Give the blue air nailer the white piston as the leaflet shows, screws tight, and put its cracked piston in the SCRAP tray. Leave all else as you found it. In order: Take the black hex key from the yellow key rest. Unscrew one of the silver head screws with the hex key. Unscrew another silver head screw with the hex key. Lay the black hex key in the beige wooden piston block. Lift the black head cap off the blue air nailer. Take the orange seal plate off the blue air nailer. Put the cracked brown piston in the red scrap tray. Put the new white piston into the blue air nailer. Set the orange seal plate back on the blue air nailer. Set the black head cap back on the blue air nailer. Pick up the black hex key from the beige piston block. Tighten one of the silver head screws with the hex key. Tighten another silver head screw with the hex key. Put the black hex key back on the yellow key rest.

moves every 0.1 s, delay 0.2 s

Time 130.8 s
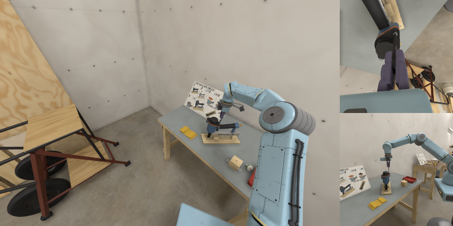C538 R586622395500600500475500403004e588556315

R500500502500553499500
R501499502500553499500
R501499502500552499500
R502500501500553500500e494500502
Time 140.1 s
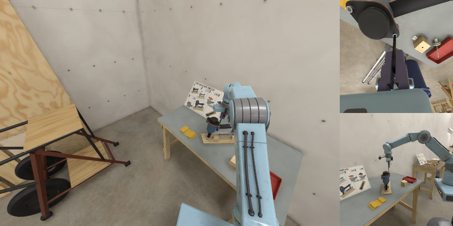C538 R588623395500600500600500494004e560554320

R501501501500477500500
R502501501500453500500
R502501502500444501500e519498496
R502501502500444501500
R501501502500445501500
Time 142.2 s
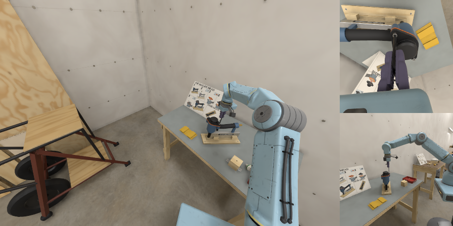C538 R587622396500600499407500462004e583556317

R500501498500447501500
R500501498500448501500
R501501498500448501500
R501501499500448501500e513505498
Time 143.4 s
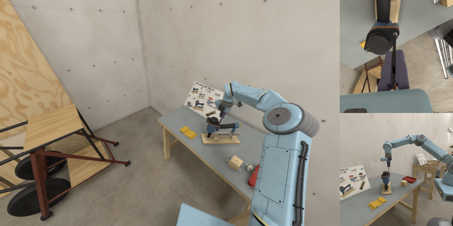C538 R587621395500600500527500404004e591557314

R499500502500553499500e493498502
R500500502500553499500
R501500502500553499500
R500500502500553500500
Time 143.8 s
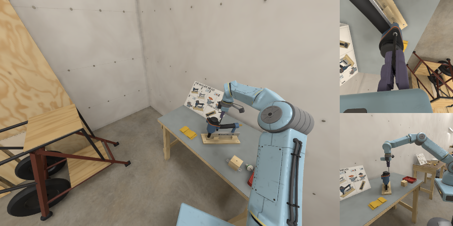C538 R586621396500600500452500413004e587556315

R501500502500552500500
R502500501500552499500
R502500501500552499500
R502499501500553499500
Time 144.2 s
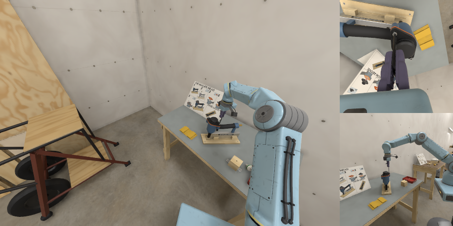C538 R587621396500600500404500473004e583555316

R502500501500552500500
R502500500500553500500e494500501
R502500499500554499500
R503500499500554499500
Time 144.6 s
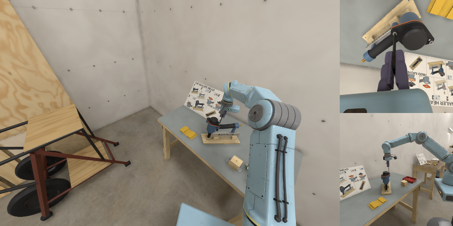C538 R587621397500600500413500549004e578554317

R501500499500555500500
R502500498500555500500
R502500498500555500500
R500500498500555500500
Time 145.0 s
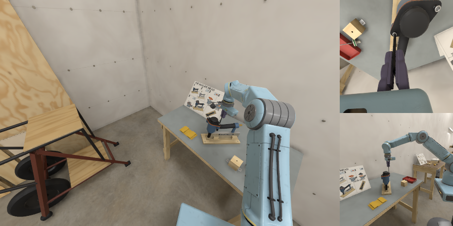C538 R588621396500600500486500599004e573553318

R500500497500556499500
R500499497500555499500
R499500498500554500500e490499501
R499500498500555500500
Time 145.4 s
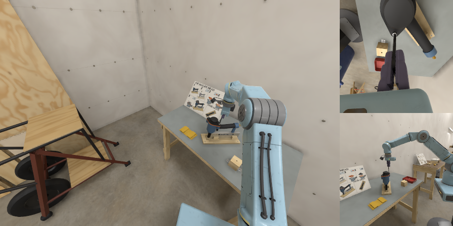C538 R589621395500600500564500577004e567553319

R499500498500554499500
R498500499500541499500
R499501499500523500500
R500502499500510500500
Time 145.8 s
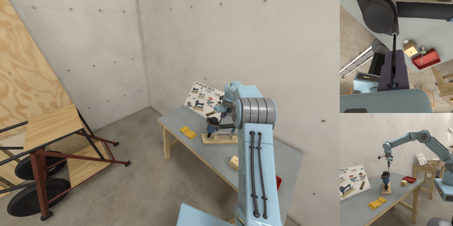C538 R588621395500600500600500508004e562553319

R500502500
R500503500
R500504500
R500503500
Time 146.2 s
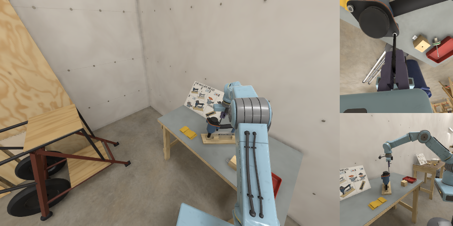C538 R588622394500600500600500494004e561553320

R500501500500500500500
hold
hold
R501501501500476500500
R502501501500453500500
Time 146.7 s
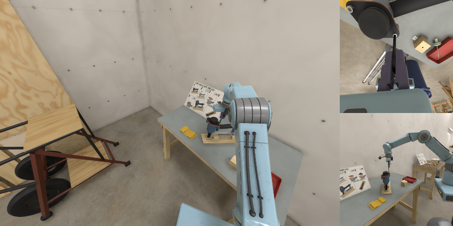C538 R588622395500600500600500494004e561553320

R502501502500444501500
R502501502499444501500
R501501502499445500500
R500501502500446500500
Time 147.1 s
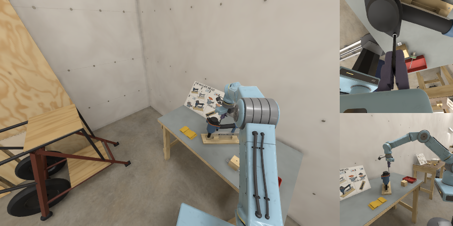C538 R588622395500600500583500556004e565553319

R500501502500446500500e516502498
R500501503500446500500
R499501502500446501500
R499501502500447500500
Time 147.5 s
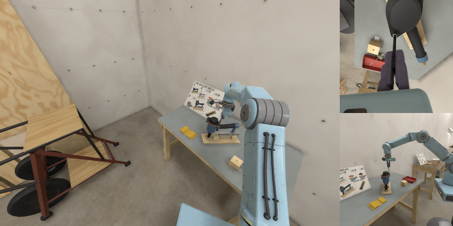C538 R588622396500600500515500599004e571553318

R498501502500447500500
R498501501500446500500
R498501501500446500500
R498501500500446500500
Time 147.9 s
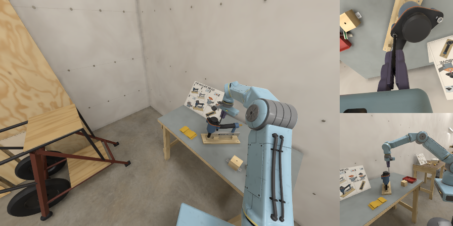C538 R588622397500600500432500573004e577554317

R498501500500447501500
R498501500500447501500
R498501499500446500500
R498501499501447500500
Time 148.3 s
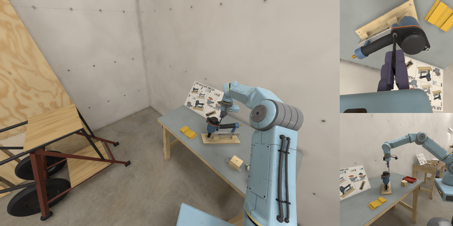C538 R587622397500600500401500511004e580555317

R499501498501447501500e513501496
R499501498500447501500
R500501498500446501500
R500501498500446501500
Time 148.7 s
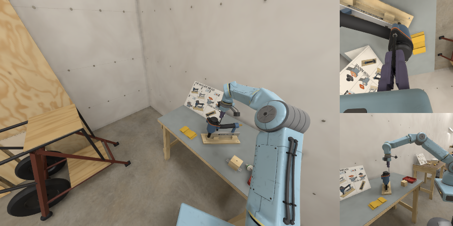C538 R586622396500600500423500437004e584556316

R500501498500448501500
R501501498500449501500
R501501498500449501500
R502501499500449501500e512505498
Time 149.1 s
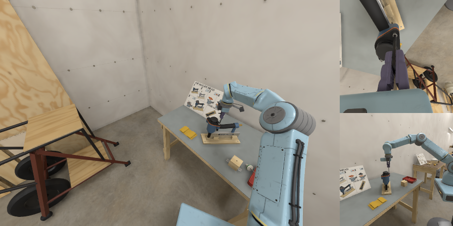C538 R586622395501600500492500400004e588556315

R501499499500464501500
R501496500
R499495501500512500500
R498497501500535499500
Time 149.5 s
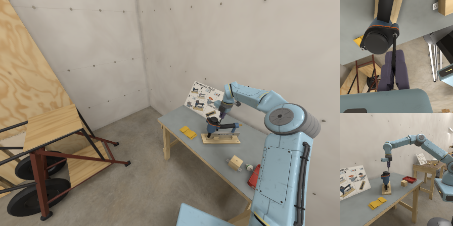C538 R587622394500600500550500414004e592558314

R498499502500548499500
R499499502500552499500
R500500502500552499500
R500500502500552500500e494499502
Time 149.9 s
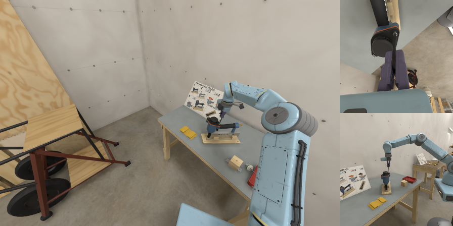C538 R586621395500600500499500400004e590556314

R500500502500553500500
R500500502500553499500
R500500502500552499500
R501500502500553499500
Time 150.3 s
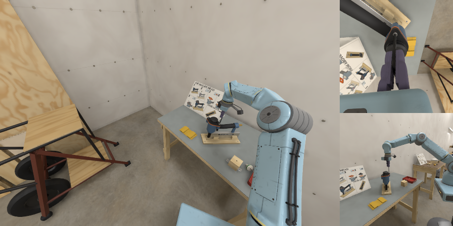C538 R586621396500600500428500430004e586556315

R502500501500552499500
R502500501500552499500e494499502
R503500501500552500500
R503500500500553500500
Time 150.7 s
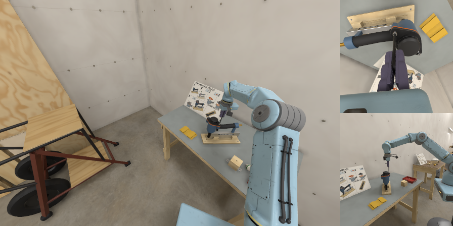C538 R587621397501600500401501512004e581555317

R501500500500553499500
R501499499500553499500
R502500499500554500500
R502500499500554500500
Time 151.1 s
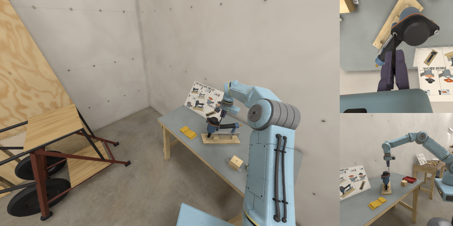C538 R588621397501600500432500573004e578554317

R502500498500555500500
R501500498500555499500
R501500498500556499500
R500500498500555500500e491498500
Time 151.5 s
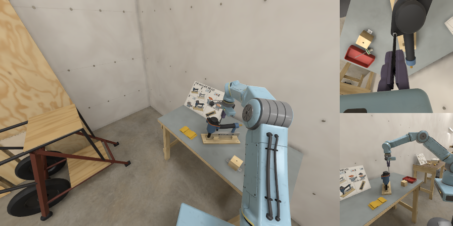C538 R589621396500600500507500600004e573553318

R500500497500555500500
R500500497500556500500
R499500498500556499500
R499500499500554499500
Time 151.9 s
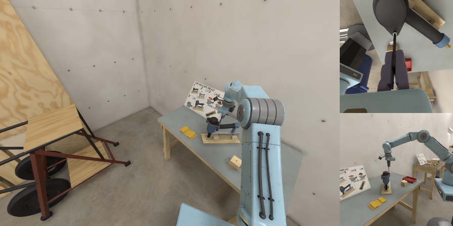C538 R588621395500600500578500562004e568553318

R499500499500540499500
R499501499501523500500
R499501500501510500500
R500502500
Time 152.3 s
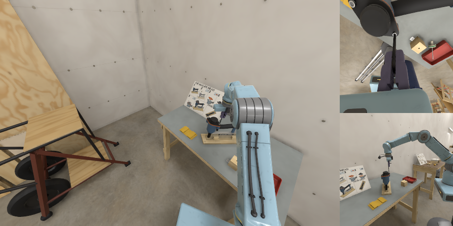C538 R588621394500600500600500499004e562553319

R500503500
R500504500
R500503500500500500500
hold
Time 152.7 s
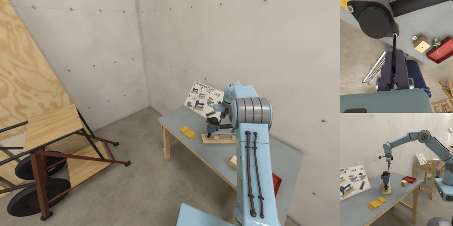C538 R588622395500600500600500494004e561553320

hold
R501501501500477500500
R502501501500453500500
R502501502499444501500
R502501502499444501500e518502498
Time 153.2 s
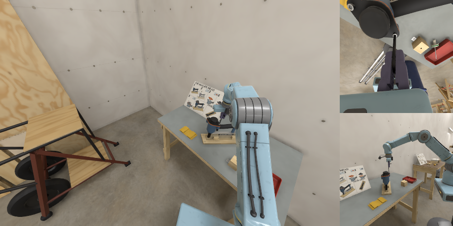C538 R588622395500600501600500507004e562553319

R501501502500444500500
R500501502500446500500
R500501503499446500500
R500501503499446500500
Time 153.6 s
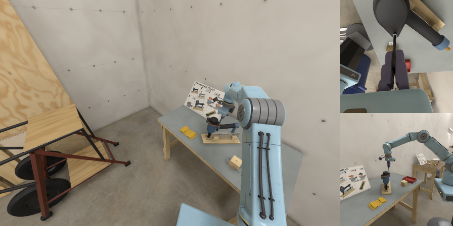C538 R588622395500600501562500579004e569553318

R499501502500446500500
R499501502500446500500
R498501502500447501500
R498501501500447501500
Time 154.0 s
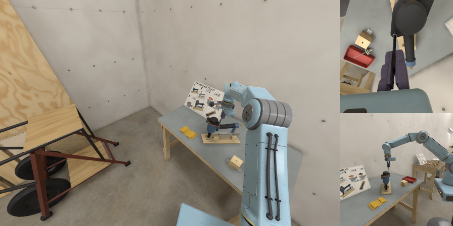C538 R588622396500600500485500599004e574554318

R498501501501447500500e513502497
R498501500501446500500
R498501500500446501500
R498501500500446500500
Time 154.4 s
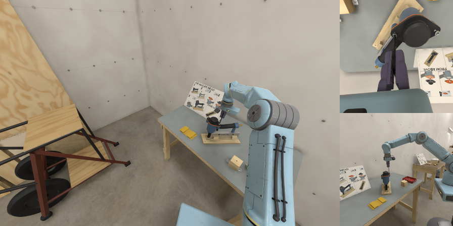C538 R588622397500600500419500558004e579555317

R498501499500447500500
R499501499501447501500
R499501498500446501500
R499501498500447501500
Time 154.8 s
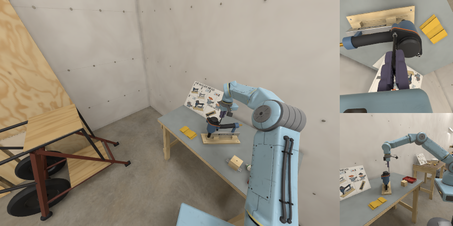C538 R587622396501600500402500481004e583555317

R499501498500446500500
R500501498500446501500
R501501498500448501500e514503497
R501501498500449501500
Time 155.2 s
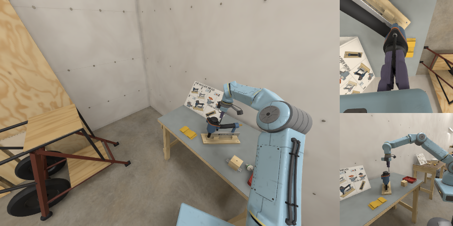C538 R586622396501600500446500416004e586556316

R501501498500448501500
R502501499500449501500
R501499499500463501500
R501496500500486501500
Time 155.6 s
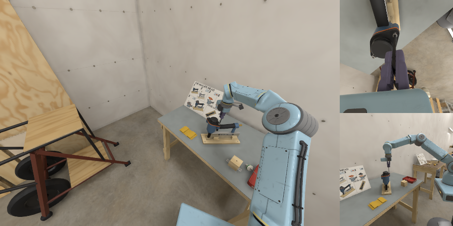C538 R587622395501600500520500402004e591557314

R500495501500513500500
R499496501500535499500
R498499501500548499500
R498500502500552500500e493498502
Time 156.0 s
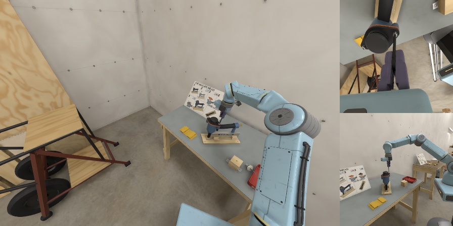C538 R587621395500600500543500410004e592557314

R499500502500553500500
R500501502500553499500
R500500502500552499500
R500499502500553499500
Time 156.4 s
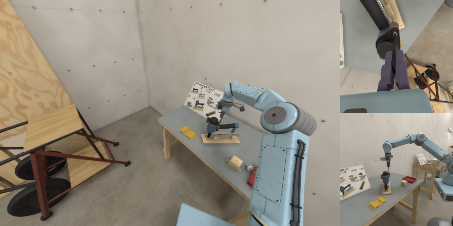C538 R586621395500600500460500408004e587556315

R501499502500553499500
R501500502500552499500e494500502
R501500502500552500500
R502500501500552500500
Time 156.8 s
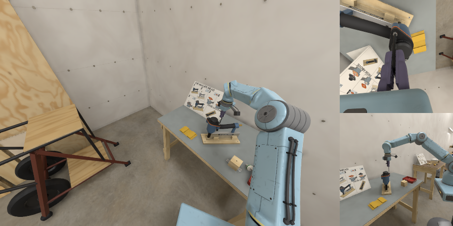C538 R587621396500600500411500455004e584555316

R502500501500552499500
R502500500500552499500
R503500500500553500500
R503500499500553500500
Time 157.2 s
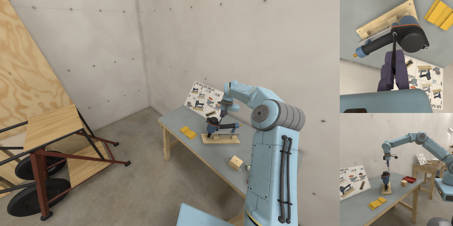C538 R587621397500600500405500532004e581555317

R502500499500552500500
R501500499500553499500
R501500499500554499500
R501500498500555500500e492499501
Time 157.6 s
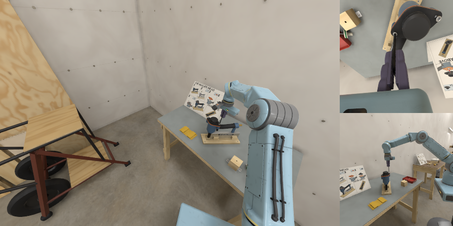C538 R588621396500600500456500590004e576554317

R501499497500555500500
R501499497500555500500
R499500498500555500500
R500501498500555499500
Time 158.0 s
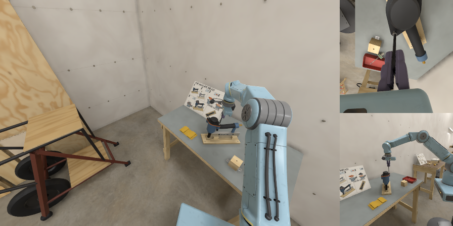C538 R589620396500600500536500593004e571553318

R499500498500555499500
R498500498500555500500
R499500499500542500500
R499501500500524500500
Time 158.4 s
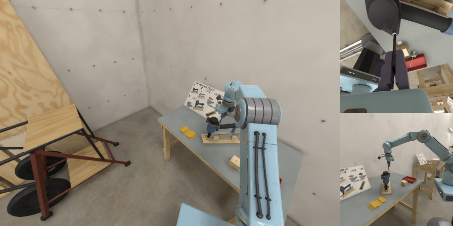C538 R588620395500600500593500537004e565552319

R500502500501511499500
R500502500
R500502499500501500500
R500504500
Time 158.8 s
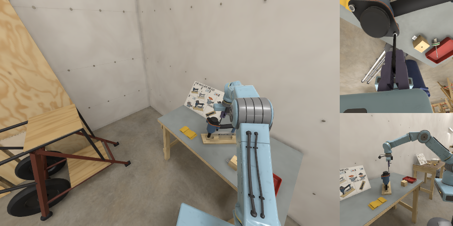C538 R588621395500600500600500494004e562553319

R500504500
hold
hold
R501501501500476500500e511499498
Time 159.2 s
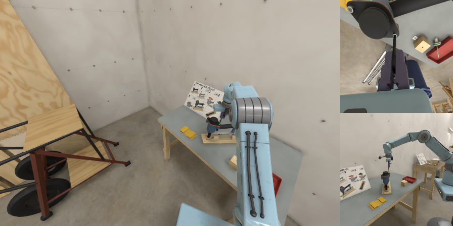C538 R588622395500600500600500493004e562553320

R502501501500453500500
R502501502499444501500
R501501502499443501500
R501501502500445500500
